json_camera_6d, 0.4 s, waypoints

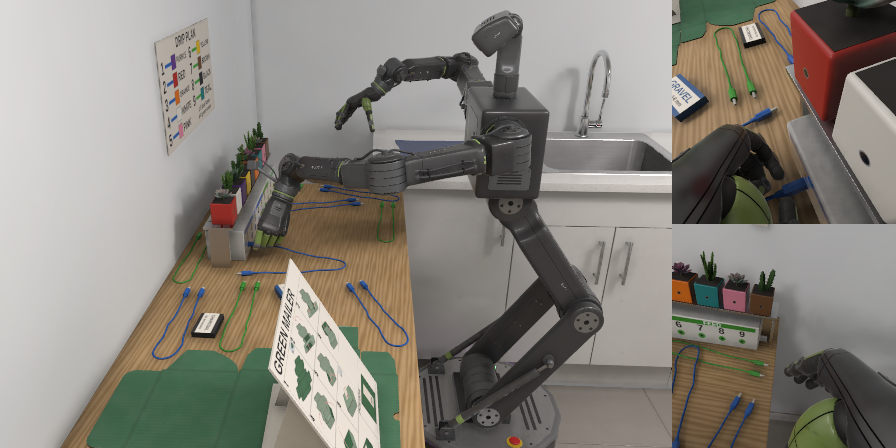R 61 -314 2065, -13 99 1, -95 -13 30, 96, tips 15 -12 123, 21 106 124, 4 106 125, -13 107 122, -28 104 102. L -209 52 1671, -40 72 56, 8 -59 81, 9, tips 17 -30 106, 18 -64 108, 7 -44 74, -10 -41 64, -21 -39 59. Base. Camera 764, -1 -91 -41
{"right": {"position": [0.061, -0.314, 2.065], "rotation": [-0.294, -0.032, -0.955, -0.947, -0.128, 0.295], "gripper": 0.096, "thumb": [0.015, -0.012, 0.123], "index": [0.021, 0.106, 0.124], "middle": [0.004, 0.106, 0.125], "ring": [-0.013, 0.107, 0.122], "little": [-0.028, 0.104, 0.102]}, "left": {"position": [-0.209, 0.052, 1.671], "rotation": [-0.912, -0.369, -0.180, 0.079, -0.588, 0.805], "gripper": 0.009, "thumb": [0.017, -0.030, 0.106], "index": [0.018, -0.064, 0.108], "middle": [0.007, -0.044, 0.074], "ring": [-0.010, -0.041, 0.064], "little": [-0.021, -0.039, 0.059]}, "base": [0.000, 0.000, 0.000]}

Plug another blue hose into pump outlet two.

{"right": {"position": [0.061, -0.314, 2.066], "rotation": [-0.294, -0.032, -0.955, -0.947, -0.128, 0.296], "gripper": 0.096, "thumb": [0.015, -0.012, 0.123], "index": [0.021, 0.106, 0.124], "middle": [0.004, 0.106, 0.125], "ring": [-0.013, 0.107, 0.122], "little": [-0.028, 0.104, 0.102]}, "left": {"position": [-0.206, 0.050, 1.671], "rotation": [-0.913, -0.366, -0.179, 0.078, -0.588, 0.805], "gripper": 0.009, "thumb": [0.017, -0.029, 0.106], "index": [0.017, -0.064, 0.108], "middle": [0.007, -0.044, 0.074], "ring": [-0.010, -0.040, 0.065], "little": [-0.021, -0.040, 0.059]}, "base": [0.000, 0.000, -0.001]}
